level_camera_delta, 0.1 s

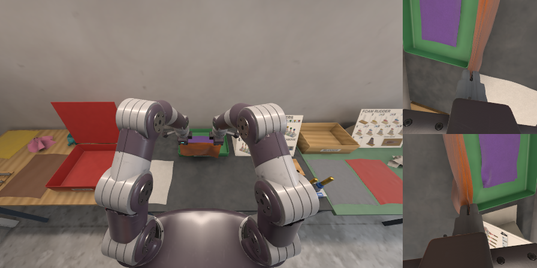R 86 619 485, 0 97 25, -1 -25 97, 2. L -94 619 488, 0 97 24, -1 24 -97, 2. Base. Head 0 48. Camera 838, 0 74 67, 100 0 0

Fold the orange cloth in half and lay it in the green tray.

R503499526507501500498 L503499525507500500499 B500500500
